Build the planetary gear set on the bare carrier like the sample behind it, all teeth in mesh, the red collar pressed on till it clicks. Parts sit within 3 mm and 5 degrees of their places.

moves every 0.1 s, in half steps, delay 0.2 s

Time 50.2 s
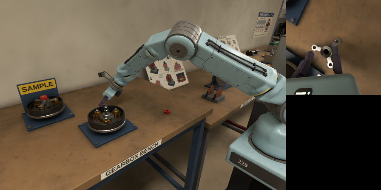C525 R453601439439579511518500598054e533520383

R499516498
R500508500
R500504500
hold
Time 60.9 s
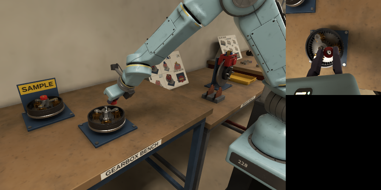C525 R469579399451578539562500579026e555489357

hold
hold
hold
R500506500
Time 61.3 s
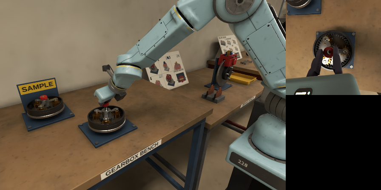C525 R466580397451578539562500578026e553491357

R502510499
R502514499
R502514499
R500514500
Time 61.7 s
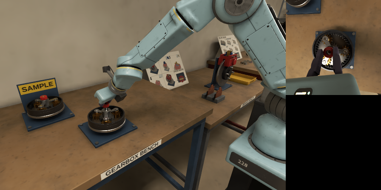C525 R466581397451578539562500579026e552492356

R500516500
R500516500
R500518500
R501520498
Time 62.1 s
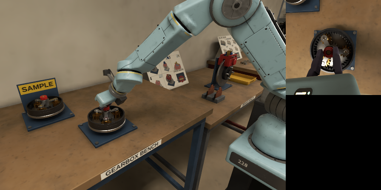C525 R466584397451578539562500579026e550493355

R499526498501500498500
hold
R499524498
hold
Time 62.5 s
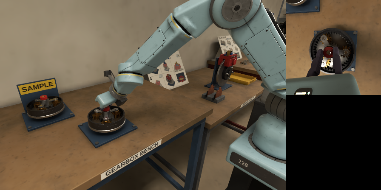C525 R466585397450577539562501578027e550494353

hold
R500516500
R500510500
R500504500
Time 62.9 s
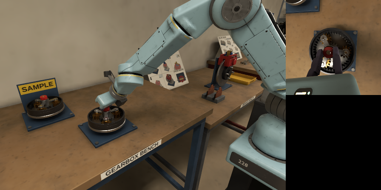C525 R466585397450577539562500578026e550494353

R499496498
hold
R499494498
hold
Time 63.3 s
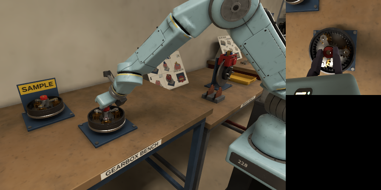C525 R466585397451578539562500578026e550494355

hold
R500494500500500500510
R500494500500500500507
hold
hold
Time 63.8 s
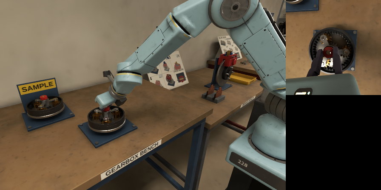C525 R466584397452578539562500578033e550493355

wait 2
R502498499
R502488499
R504466499
R506442498
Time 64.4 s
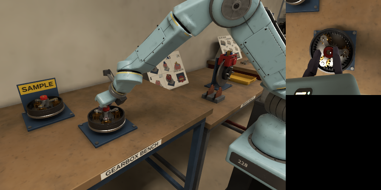C525 R466583397452578539562499578034e551493355

R522428491
R538420482500500500539
R547434477
R542456481
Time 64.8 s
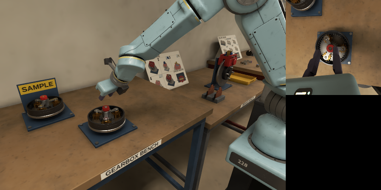C525 R471568395451578539562500579035e562483357

R526478488
hold
hold
hold
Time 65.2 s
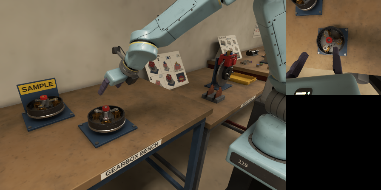C525 R477562392451578539562499578072e569479356

hold
hold
hold
hold
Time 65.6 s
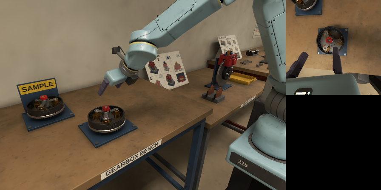C525 R477562392451578539562499578072e569479356

hold
hold
hold
hold
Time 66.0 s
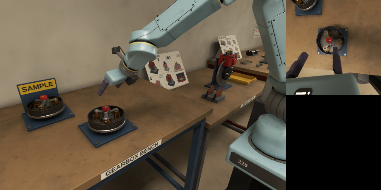C525 R477562392451578539562499578072e569479356

done
